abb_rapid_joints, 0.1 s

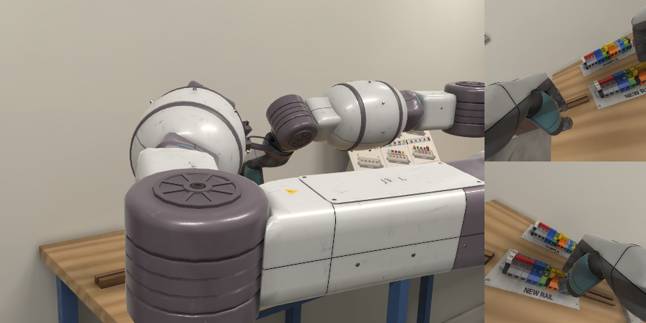R joints 129 -2 -92 87 52 -88 92, 751 298 99, 8 0 -100, 100 -2 8, 7, tips 22 39 153, 23 77 155, 9 54 92. L joints 28 88 15 120 65 -73 51, 646 523 125, 0 -1 -100, -95 -33 0, 7, tips 21 -38 153, 24 -78 155, 9 -54 93. Torso joints 292. Camera -262 860 451, 86 -46 -20, -47 -88 2
T_ROB_R: MoveAbsJ [129.3,-1.7,-92.5,87.3,52.3,-88.2,91.7], vmax, fine, tool0;
T_ROB_R: g_MoveTo 6.8;
T_ROB_R: Set_thumb [21.8,38.6,152.9];
T_ROB_R: Set_index [23.4,77.4,154.8];
T_ROB_R: Set_middle [8.8,54.2,92.4];
T_ROB_L: MoveAbsJ [28.0,88.1,15.4,119.5,64.6,-72.9,50.9], vmax, fine, tool0;
T_ROB_L: g_MoveTo 7.3;
T_ROB_L: Set_thumb [21.5,-38.2,153.3];
T_ROB_L: Set_index [23.7,-77.5,155.4];
T_ROB_L: Set_middle [8.9,-54.4,93.0];
Set_torso [291.6];

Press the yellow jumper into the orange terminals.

T_ROB_R: MoveAbsJ [129.6,-1.0,-91.4,90.1,53.2,-89.8,92.5], vmax, fine, tool0;
T_ROB_R: g_MoveTo 16.5;
T_ROB_R: Set_thumb [20.8,30.6,152.9];
T_ROB_R: Set_index [22.4,85.4,154.8];
T_ROB_R: Set_middle [8.8,54.4,92.0];
T_ROB_L: MoveAbsJ [29.1,84.9,18.0,118.3,64.8,-76.3,46.9], vmax, fine, tool0;
T_ROB_L: g_MoveTo 14.2;
T_ROB_L: Set_thumb [21.4,-32.2,153.3];
T_ROB_L: Set_index [22.7,-83.5,154.4];
T_ROB_L: Set_middle [8.9,-54.4,93.2];
